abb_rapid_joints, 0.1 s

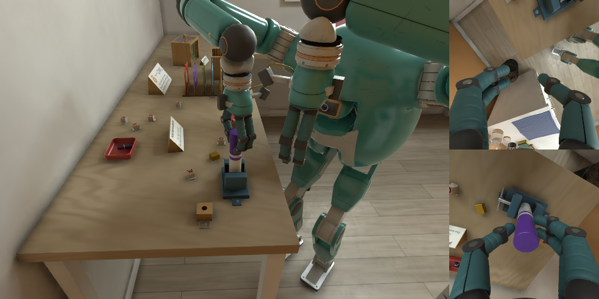R joints 138 57 -93 105 113 -81 -1, 470 -75 137, 0 0 -100, 27 96 0, 29, tips 0 -23 145, 12 23 146, -12 24 146. L joints 132 58 -72 90 -70 104 -99, 514 117 238, 1 0 -100, -96 -29 -1, 44, tips 0 31 145, 12 -30 146, -12 -30 146. Torso joints 370. Base. Camera 867 296 501, -57 -59 -58, -72 69 0
T_ROB_R: MoveAbsJ [137.5,57.2,-93.2,105.5,112.6,-80.8,-0.7], vmax, fine, tool0;
T_ROB_R: g_MoveTo 29.3;
T_ROB_R: Set_thumb [0.0,-23.1,145.0];
T_ROB_R: Set_index [11.5,22.8,146.1];
T_ROB_R: Set_middle [-11.5,23.8,146.2];
T_ROB_L: MoveAbsJ [131.5,58.5,-71.7,90.1,-70.3,103.9,-98.8], vmax, fine, tool0;
T_ROB_L: g_MoveTo 44.1;
T_ROB_L: Set_thumb [0.0,31.0,145.4];
T_ROB_L: Set_index [11.5,-30.3,146.3];
T_ROB_L: Set_middle [-11.5,-30.1,146.3];
Set_torso [370.2];
Set_base [0.0,0.0,0.0];

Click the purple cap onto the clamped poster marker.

T_ROB_R: MoveAbsJ [140.6,57.7,-93.2,104.2,115.4,-82.6,-1.8], vmax, fine, tool0;
T_ROB_R: g_MoveTo 59.8;
T_ROB_R: Set_thumb [0.0,-38.6,144.9];
T_ROB_R: Set_index [11.5,38.8,146.1];
T_ROB_R: Set_middle [-11.5,37.8,146.2];
T_ROB_L: MoveAbsJ [131.8,58.5,-71.6,90.1,-70.3,104.1,-98.7], vmax, fine, tool0;
T_ROB_L: g_MoveTo 44.3;
T_ROB_L: Set_thumb [0.0,31.0,145.5];
T_ROB_L: Set_index [11.5,-30.5,146.3];
T_ROB_L: Set_middle [-11.5,-30.2,146.3];
Set_torso [368.8];
